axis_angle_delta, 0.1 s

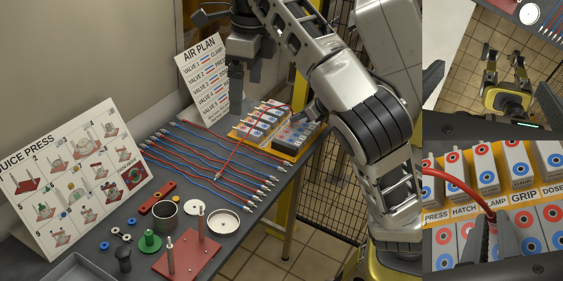R 353 -490 87, 70 -19 -69, -25 -97 0, 11. L 361 181 564, 0 0 -100, 0 -100 0, 110. Base. Camera 183 828 952, 28 -75 -60, -93 -36 0

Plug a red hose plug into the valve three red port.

right position: 0.0 0.0 -0.6; rotation: 0.12 -0.96 -0.24 0.1; gripper: 0.0
left position: 0.0 0.0 0.0
base: 0.0 0.0 0.0
